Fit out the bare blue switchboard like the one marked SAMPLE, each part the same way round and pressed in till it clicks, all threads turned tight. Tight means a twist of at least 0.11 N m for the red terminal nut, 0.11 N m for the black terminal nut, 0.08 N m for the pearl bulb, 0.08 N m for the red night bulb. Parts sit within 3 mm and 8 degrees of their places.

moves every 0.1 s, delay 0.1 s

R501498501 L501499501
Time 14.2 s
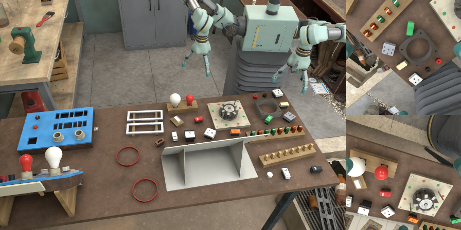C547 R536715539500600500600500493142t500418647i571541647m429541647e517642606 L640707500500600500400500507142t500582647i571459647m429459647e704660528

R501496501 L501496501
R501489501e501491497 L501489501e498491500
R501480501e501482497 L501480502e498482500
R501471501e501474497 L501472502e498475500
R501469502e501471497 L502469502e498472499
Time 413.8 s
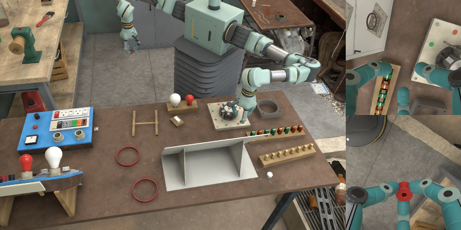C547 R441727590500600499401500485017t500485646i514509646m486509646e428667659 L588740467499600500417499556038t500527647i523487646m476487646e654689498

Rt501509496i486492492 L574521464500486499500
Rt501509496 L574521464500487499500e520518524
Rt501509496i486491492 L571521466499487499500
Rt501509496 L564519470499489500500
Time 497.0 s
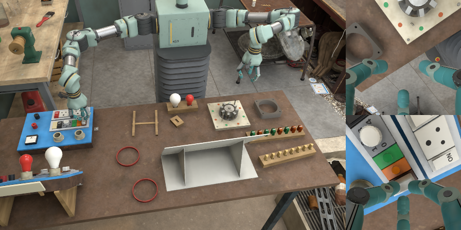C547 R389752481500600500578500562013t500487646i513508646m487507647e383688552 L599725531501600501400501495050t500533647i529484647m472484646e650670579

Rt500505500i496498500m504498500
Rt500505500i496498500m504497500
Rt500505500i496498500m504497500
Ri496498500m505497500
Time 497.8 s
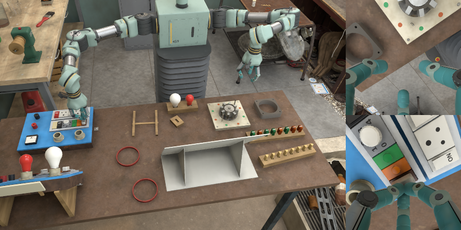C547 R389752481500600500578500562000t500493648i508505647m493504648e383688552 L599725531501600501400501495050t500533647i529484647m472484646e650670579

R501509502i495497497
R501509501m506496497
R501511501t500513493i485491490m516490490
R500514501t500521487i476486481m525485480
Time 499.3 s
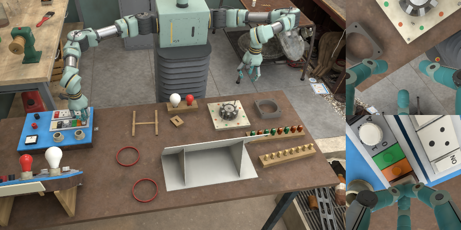C547 R390754482499600500573500569000t500493645i506504644m494504645e383688551 L600725530501600501400501495050t500533647i529484647m472484646e650670578

R555477518500462499500t500473502i524514503
R570480524500460499500t500485501
R580485527500459500500
R583489527500459500500e510492485
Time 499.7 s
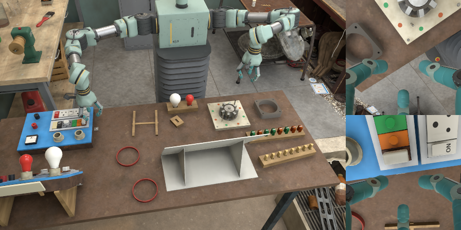C547 R406748486500600500540500591054t500465646i530517646m470517646e382686552 L599725531501600501400501495050t500533647i529484647m472484646e650670579

R584491527500459500500m499501500e515491478
R584492527501459499500e519491473
R585492528501460499500e524492468
R585491528501460499500e529491464
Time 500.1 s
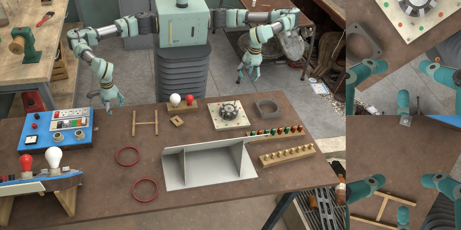C547 R432746494499600500498500600056t500464647i531518646m469518646e387683545 L599725530501600501400501495050t500533647i529484647m472484646e650669578

R585491528501460499500e535491460
R584491528501459499500e542489457
R584491528501459499500
R584491528501459499500
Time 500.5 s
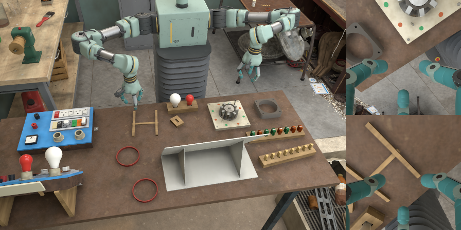C547 R458743502499600501456499590056t500464647i531518646m469518646e399680533 L599725531501600501400501495050t500533647i529484647m472484646e650670579

R584491528500460499500
R584492528500460499500
R584492528500460499500
R584492528501459499500
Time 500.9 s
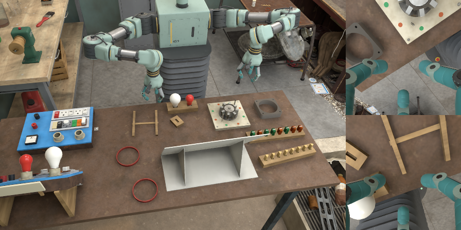C547 R485741509499600501422499563056t500464647i531518646m469518646e419676519 L599725530501600501400501495050t500533647i529484647m472484646e650670579

R584492528501460499500
R582493527501462498500
R575500525500470498500
R564508522500480499500
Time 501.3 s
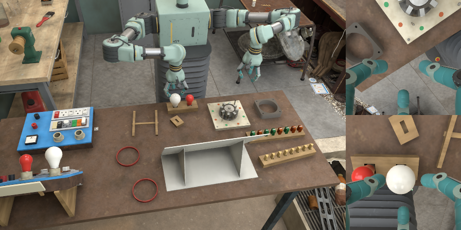C547 R511739517499600502403499525056t500464647i531518646m469518646e444674511 L600725531501600501400501495050t500533647i529484647m472484646e650670579

R543518516500489499500
R524523510
R509519505
hold
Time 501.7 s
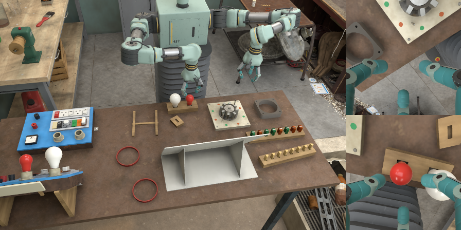C547 R525744522499600502401499512056t500464647i531518646m469518646e456678509 L600725531501600501400501495050t500533647i529484647m472484646e650670578

hold
hold
hold
hold
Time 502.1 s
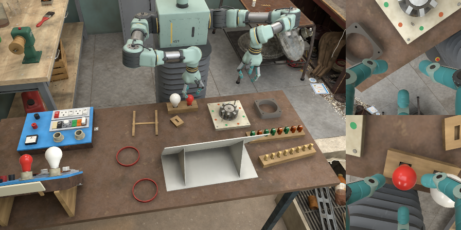C547 R525746522500600502401500512056t500464647i531518646m469518646e457678508 L600725531501600501400501495050t500533647i529484647m472484646e650670579

hold
hold
R498499501
R497499501
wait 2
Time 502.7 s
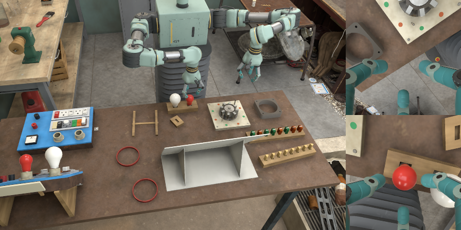C547 R525746522500600502401500512056t500464647i531518646m469518646e456678508 L600725531501600501400501495050t500533647i529484647m472484646e650670579

R498499501
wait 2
R499504500499500500500
R499509500498500500500
R499515500
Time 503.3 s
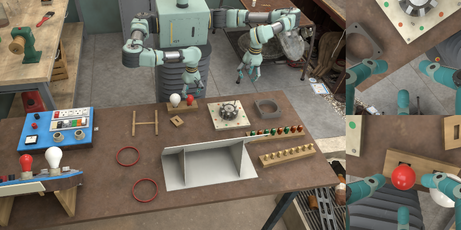C547 R525747522500600501401500512056t500464647i531518646m469518646e456679508 L600725531501600501400501495050t500533647i529484647m472484646e650670579

R499517501
R499520500
R499521501
R499518500
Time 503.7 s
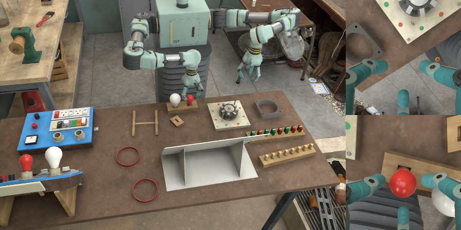C547 R525753522500600500401500512056t500464647i531518646m469518646e457683508 L600725531501600501400501495050t500533647i529484647m472484646e650670579

R499513501
R499507501
hold
hold
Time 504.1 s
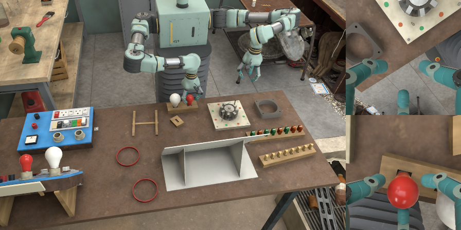C547 R525757522500600500401500512056t500464647i531518646m469518646e457685508 L600725531501600501400501495050t500533647i529484647m472484646e650670579

hold
hold
Rt500505500i496498500m504498500
hold
Rt500505500i496498500m504498500
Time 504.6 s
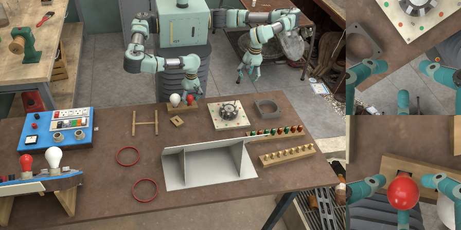C547 R525757522500600500401500512051t500467647i529517646m471517646e457685508 L600725531501600501400501495050t500533647i529484647m472484646e650670579

Rt500505500i496498500m504498500
Rt500505500i496498500m504498500
Rt500505500i496498500m504498500
Rt500505500i496498500m504497500
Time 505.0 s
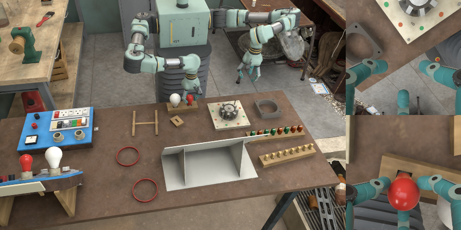C547 R525757522500600500401500512041t500473647i525515647m475515647e457685508 L600725531501600501400501495050t500533647i529484647m472484646e650670579

Rt500502499i498499499m502499499
Rt500505498i493496497m507496497
Rt500509496i488493495m512493495
R499495501500497500500t500511496i486492494m514492494
R499487501500492500500
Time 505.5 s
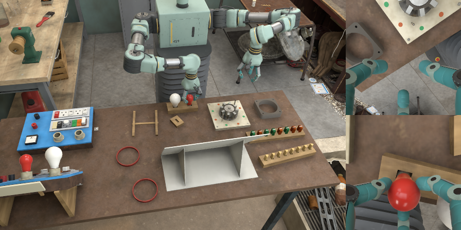C547 R525757522500600500401500512038t500474646i524514646m476514646e457685508 L600725531501600501400501495050t500533647i529484647m472484646e650670579

R499474501500485500500
R499459501500479500500m512493495
R499446501500475500500
R498437501500473500500
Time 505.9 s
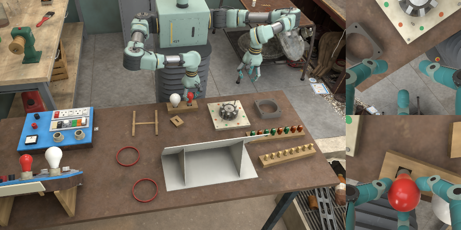C547 R525749522500600500400500496037t500475646i524514646m477514646e457677509 L600725531501600501400501495050t500533647i529484647m472484646e650670579

R493433500500472500500
R484433498500472500500
R468441495500471500500
R449455492500471500500
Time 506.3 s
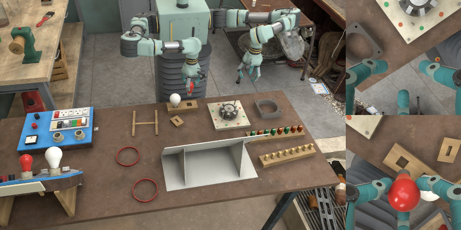C547 R522730521500600500406500467037t500475646i524514646m476514646e451662512 L600725531501600501400501495050t500533647i529484647m472484646e650670579

R433470489500471500500
R422484487500472500500
R417492487500472500500
R415497486500471501500
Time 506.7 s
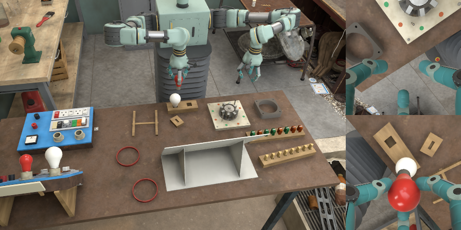C547 R503720517500600500420500440037t500475646i524514646m476514646e429657520 L600725531501600501400501495050t500533647i529484647m472484646e650670579

R415498487500471501500
R415499486500471501500
R418501487500471500500
R421505487500471500500
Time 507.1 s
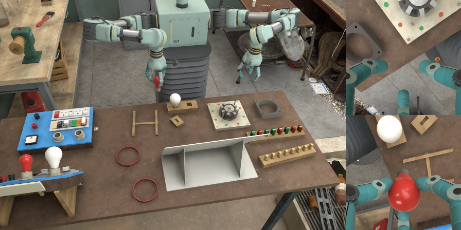C547 R477720513500600500442500419037t500475646i524514646m476514646e406659533 L600725531501600501400501495050t500533647i529484647m472484646e650670579

R434511490500473501500
R453518493500476501500
R473519497500482501500
R488514499500488501500
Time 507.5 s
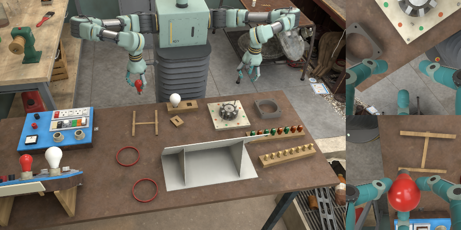C547 R457724510501600500466500406037t500475646i524514646m476514646e394664542 L599725531501600501400501495050t500533647i529484647m472484646e650670579

hold
hold
hold
R499499501
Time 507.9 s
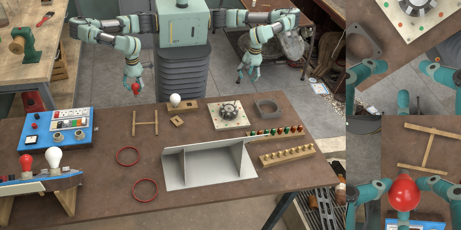C547 R455727509500600500474500403037t500475646i524514646m476514646e393665543 L599725530501600501400501495050t500533647i529484647m472484646e650670579

hold
hold
B498497503
B494488509
B488476519
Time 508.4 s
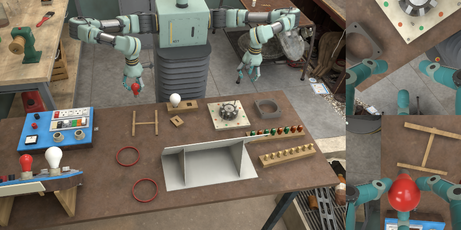C547 R455727509499600500475500403037t500475646i524514646m476514646e392665542 L599726532500600502400500494050t500533647i529484647m472484646e648670581

B483463529
B478453536
B475446541
B473444544
